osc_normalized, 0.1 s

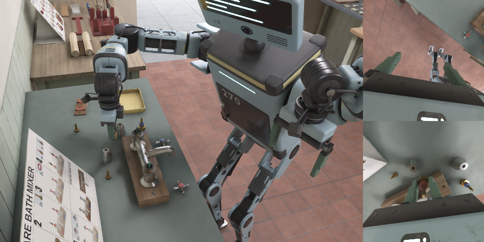R 535 -215 111, 0 1 -100, -61 -79 -1, 27. L 339 351 342, 0 0 -100, 0 -100 0, 110. Base. Camera 900 587 850, -51 -60 -62, -79 62 5

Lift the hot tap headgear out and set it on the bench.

[0.009, -0.123, -0.072, 0.001, 0.001, -0.102, 1.00, 0.000, 0.000, 0.000, 0.000, 0.000, 0.000, -1.00, 0.000, 0.000, 0.000]
